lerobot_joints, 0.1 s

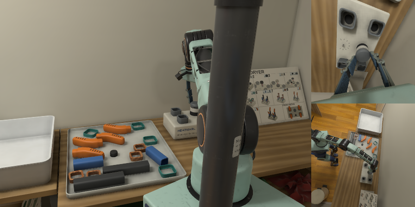R joints 31 65 -10 41 -1 64 -136, 614 -455 148, 6 -25 -97, 98 22 0, 52. Torso joints 419. Base. Camera -317 415 608, 77 -52 -35, -56 -83 1
{"j1.pos": 30.7, "j2.pos": 64.5, "j3.pos": -10.2, "j4.pos": 41.1, "j5.pos": -0.8, "j6.pos": 63.7, "j7.pos": -136.4, "grip.pos": 37, "t1.pos": 418.5, "forward.pos": 0.0, "left.pos": 0.0, "turn_left.pos": 0.0}

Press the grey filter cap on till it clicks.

{"j1.pos": 30.6, "j2.pos": 65.2, "j3.pos": -10.1, "j4.pos": 41.6, "j5.pos": -0.8, "j6.pos": 62.6, "j7.pos": -136.2, "grip.pos": 31, "t1.pos": 418.5, "forward.pos": -0.1, "left.pos": 0.2, "turn_left.pos": 0.0}
